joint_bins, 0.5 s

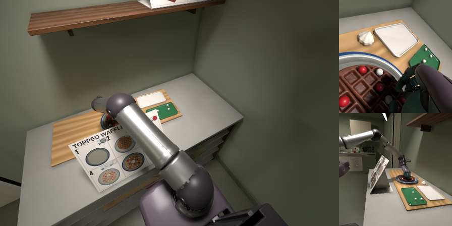R joints -18 71 1 52 -42 67 116, 694 88 51, 0 0 -100, 21 -98 0, 9, tips 18 30 107, 18 64 108, 6 43 74, -10 40 66, -22 39 59. Torso joints 746. Base. Camera 11 117 807, 56 -32 -76, -49 -87 0

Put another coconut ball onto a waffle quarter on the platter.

156 101 121 179 117 92 123 24 128 128 128 128 128 128 128 128 128 128 128 128 128 128 128 128 128 128 128
